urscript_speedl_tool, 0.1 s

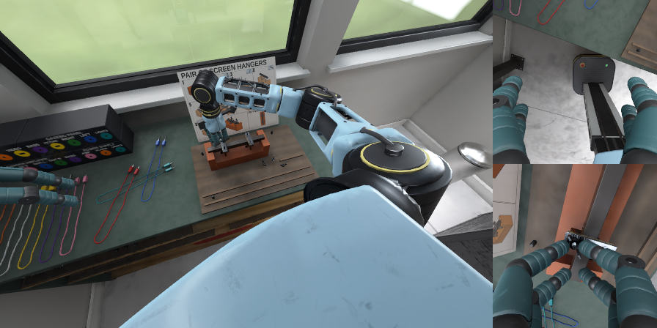R -111 497 415, 0 100 0, 57 0 -82, 9, tips 19 -13 131, 19 12 131, -19 12 131, -19 -12 131. L -342 251 61, 0 100 0, 81 0 59, 112, tips 19 66 131, 19 -66 131, -19 -66 131, -19 66 131. Base. Head -36 58. Camera 630, 0 85 52, 100 0 0

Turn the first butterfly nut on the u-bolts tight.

speedl(in_tool([0.001, -0.037, 0.000, -0.01, 0.00, 2.05]), a=5) # right
rq_move(248) # right
set_thumb([-0.001, 0.012, 0.002]) # right
set_index([0.000, 0.000, 0.000]) # right
set_middle([0.000, 0.000, 0.000]) # right
set_ring([0.000, 0.000, 0.000]) # right
speedl(in_tool([0.000, 0.000, 0.000, 0.00, 0.00, 0.00]), a=5) # left
rq_move(0) # left
set_thumb([0.000, 0.000, 0.000]) # left
set_index([0.000, 0.000, 0.000]) # left
set_middle([0.000, 0.000, 0.000]) # left
set_ring([0.000, 0.000, 0.000]) # left
set_base([0.000, 0.000, 0.00])
set_head([0.00, 0.00])
